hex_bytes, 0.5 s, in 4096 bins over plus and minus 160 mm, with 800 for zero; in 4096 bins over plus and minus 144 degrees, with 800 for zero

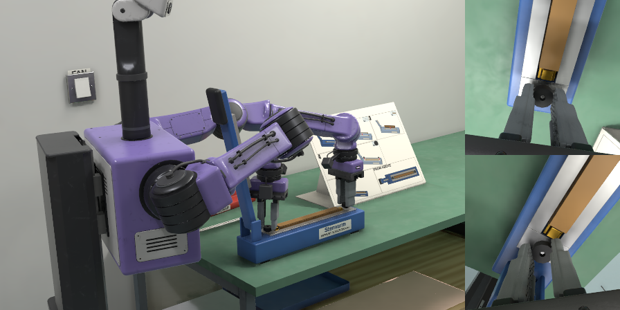R 63 649 1766, -5 100 -5, 97 4 -25, 22. L 294 649 1928, 0 100 0, -59 0 81, 22. Base. Camera 736, -1 25 97, 100 5 0

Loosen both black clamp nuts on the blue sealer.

804803804801800498DC97FB7F97FE7FE802497DC9800800800
